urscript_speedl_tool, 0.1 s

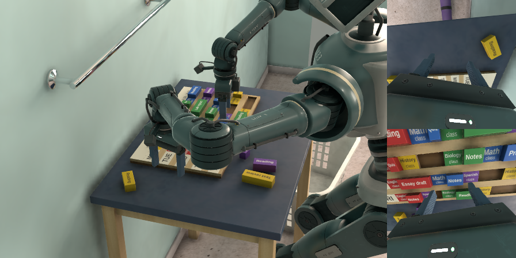R 69 910 1580, 0 100 0, 19 0 98, 77. L -98 900 1273, 1 100 0, -80 1 60, 77. Base. Camera 983, -2 52 85, 100 3 0

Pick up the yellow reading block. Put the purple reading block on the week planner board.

speedl(in_tool([-0.099, -0.192, -0.006, 0.04, 0.01, -1.47]), a=5) # right
rq_move(77) # right
speedl(in_tool([0.094, 0.173, 0.015, -0.02, 0.02, 1.08]), a=5) # left
rq_move(77) # left
set_base([0.000, 0.000, 0.00])
